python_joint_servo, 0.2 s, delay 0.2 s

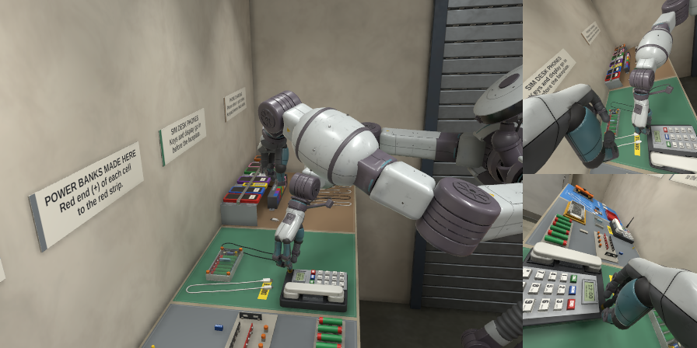R joints 122 23 -101 90 87 -44 8, 780 124 70, 1 -2 -100, 49 87 -1, 21, tips 21 37 153, 34 78 155, 9 79 154. L joints 133 50 -81 82 112 -78 -25, 799 247 383, 0 0 -100, -50 87 0, 10, tips 24 -37 133, 26 -80 136, 9 -55 93. Torso joints 412. Base. Camera 599 1331 773, 20 -93 -31, -98 -20 -4
right.servo_j([2.124, 0.404, -1.757, 1.562, 1.522, -0.774, 0.131])
right.gripper.move(0.021)
right.move_thumb(0.021, 0.037, 0.153)
right.move_index(0.034, 0.078, 0.155)
right.move_middle(0.009, 0.079, 0.154)
left.servo_j([2.329, 0.875, -1.405, 1.429, 1.961, -1.358, -0.437])
left.gripper.move(0.010)
left.move_thumb(0.024, -0.037, 0.133)
left.move_index(0.026, -0.080, 0.136)
left.move_middle(0.009, -0.055, 0.093)
torso.move(0.412)
base.move(0.000, 0.000, 0.000)

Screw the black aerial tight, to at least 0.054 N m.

right.servo_j([2.007, 0.352, -1.591, 1.355, 1.907, -0.989, -0.693])
left.servo_j([2.326, 0.875, -1.406, 1.429, 1.961, -1.357, -0.439])
left.move_index(0.026, -0.080, 0.135)
left.move_middle(0.009, -0.054, 0.092)
torso.move(0.413)
base.move(0.000, 0.000, 0.001)
